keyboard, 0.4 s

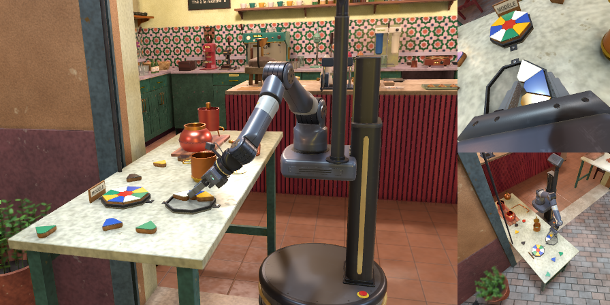R -131 503 1369, -74 64 20, 26 0 97, 57. Base. Camera 1337, -1 26 96, 100 3 0

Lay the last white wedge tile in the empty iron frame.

> a2 r11 w4 z13
